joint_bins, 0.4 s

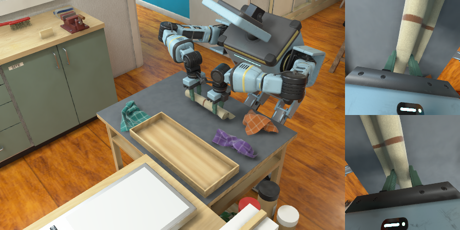R joints 139 29 -97 109 105 -83 -12, 465 -82 900, -1 7 -100, 100 0 -1, 34. L joints 142 27 -100 108 -74 80 -12, 465 70 900, 0 -6 -100, -100 1 0, 32. Torso joints 307. Base. Camera 1425 945 1890, -48 -62 -62, -76 65 -6

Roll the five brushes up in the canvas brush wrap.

131 120 135 97 135 115 107 67 131 121 134 98 136 141 106 63 128 128 128 128
